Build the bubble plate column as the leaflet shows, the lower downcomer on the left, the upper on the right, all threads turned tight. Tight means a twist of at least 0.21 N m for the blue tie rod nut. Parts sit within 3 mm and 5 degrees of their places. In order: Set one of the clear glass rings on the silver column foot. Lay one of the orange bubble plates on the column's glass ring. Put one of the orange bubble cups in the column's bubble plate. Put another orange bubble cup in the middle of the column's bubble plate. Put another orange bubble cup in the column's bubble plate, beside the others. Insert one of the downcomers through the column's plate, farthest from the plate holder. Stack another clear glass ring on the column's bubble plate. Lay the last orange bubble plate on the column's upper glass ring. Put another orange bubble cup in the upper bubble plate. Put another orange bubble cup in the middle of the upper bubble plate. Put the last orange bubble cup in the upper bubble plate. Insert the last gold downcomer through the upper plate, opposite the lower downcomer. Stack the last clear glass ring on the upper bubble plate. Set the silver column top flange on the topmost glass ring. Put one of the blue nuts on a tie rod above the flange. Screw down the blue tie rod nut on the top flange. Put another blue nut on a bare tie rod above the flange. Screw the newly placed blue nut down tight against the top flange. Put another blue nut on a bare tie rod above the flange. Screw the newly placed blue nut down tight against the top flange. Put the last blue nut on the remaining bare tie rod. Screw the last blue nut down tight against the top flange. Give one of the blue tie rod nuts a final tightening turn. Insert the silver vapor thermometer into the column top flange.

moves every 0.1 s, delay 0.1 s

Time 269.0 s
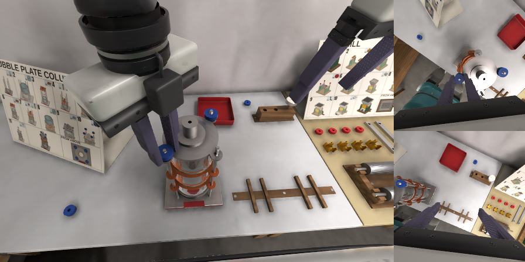C551 R564553324495599513595500533120e624512273 L485564294500600499566500575027e411490285 E496551

L499501501501504500500e501498499
L499501501501524500500e500504503
L499501501501546500500
L500501501500555500500
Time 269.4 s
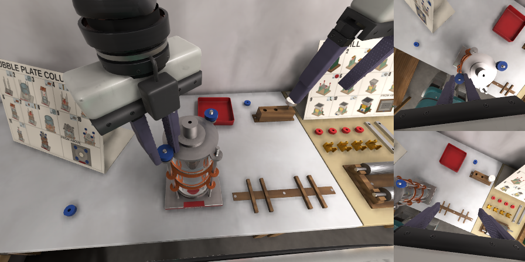C551 R564553324495599513595500533120e624512273 L485564294500600500588500547027e411493286 E496551

L499501500500557500500e500517511
L499501500500558500500
L499501500500558500500
L499501500500558500500
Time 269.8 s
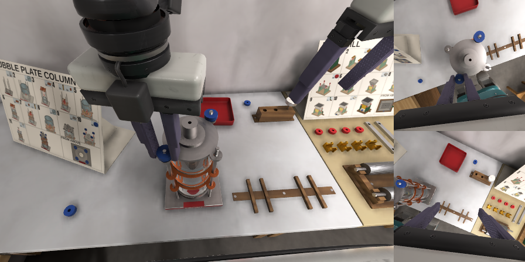C551 R564554324495599513595500533120e624512273 L486564294500600500593500463027e410501291 E496551

L498501500500557500500e500515507
L498501501500557500500
L498501501500558500500
L498501501501558500500
